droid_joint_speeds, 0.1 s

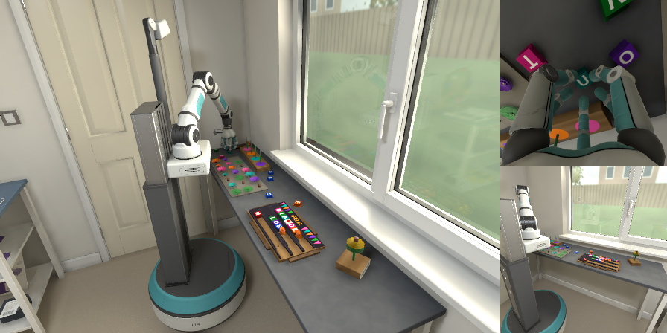R joints -68 44 93 0 43 47, 281 537 40, 0 0 -100, 94 35 0, 39, tips 0 -28 146, 27 -8 147, 16 22 146, -16 22 146, -26 -9 147. Torso joints 647. Base. Camera 274 -1388 776, 7 90 -42, 99 -10 -6

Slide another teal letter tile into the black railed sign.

[0.00, 0.04, 0.03, 0.00, -0.07, 0.00, 0.75, 0.000, 0.000, 0.000, 0.000, 0.000, 0.000, 0.000, 0.000, 0.000, 0.000, 0.000, 0.000, 0.000, 0.000, 0.000, 0.000, 0.000, 0.000, 0.00]
